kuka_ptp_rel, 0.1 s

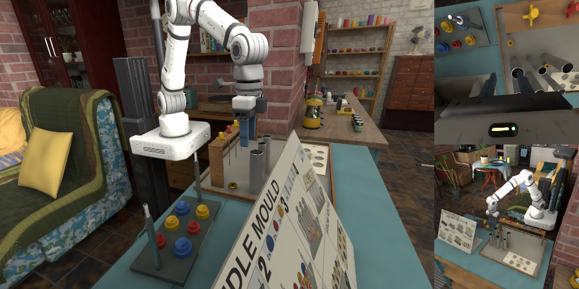R joints 34 26 92 0 61 149, 519 -310 198, 0 -1 -100, 5 100 -1, 45. Torso joints 502. Base. Camera 667 -841 416, -38 84 -39, 92 40 -5

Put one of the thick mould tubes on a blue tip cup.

PTP_REL {A1 -0.57, A2 0.57, A3 0.58, A4 0.04, A5 -1.15, A6 0.55}
